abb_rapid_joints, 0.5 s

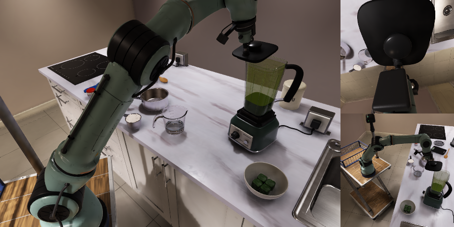R joints 6 36 54 63 -35 79 13, 906 134 447, 26 7 -96, 46 -88 6, 0. Camera 472 -465 711, 20 79 -58, 96 -29 -7
MoveAbsJ [5.6,35.7,54.3,63.1,-35.2,79.1,13.2], vmax, fine, tool0;
g_MoveTo 0.0;

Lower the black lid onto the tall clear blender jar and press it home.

MoveAbsJ [-4.9,48.6,52.1,40.6,-43.1,86.5,7.9], vmax, fine, tool0;
